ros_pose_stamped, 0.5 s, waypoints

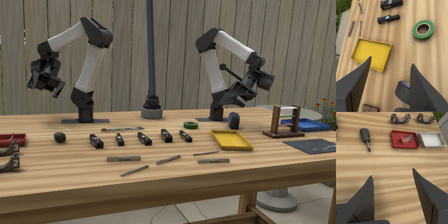R 137 -455 143, 75 -21 -63, 7 -91 40, 75. L 217 262 130, 44 -64 -63, -82 0 -57, 75. Camera 1465 -336 360, -94 27 -21, 26 96 5
right_pose: {position: {x: 0.1374, y: -0.4546, z: 0.1430}, orientation: {x: 0.895, y: 0.117, z: 0.395, w: 0.171}}
right_gripper: {position: 0.0750}
left_pose: {position: {x: 0.2169, y: 0.2623, z: 0.1303}, orientation: {x: 0.563, y: -0.707, z: 0.427, w: 0.030}}
left_gripper: {position: 0.0750}

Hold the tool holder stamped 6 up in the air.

left_pose: {position: {x: 0.2260, y: 0.2186, z: 0.1236}, orientation: {x: 0.386, y: -0.856, z: 0.329, w: 0.093}}
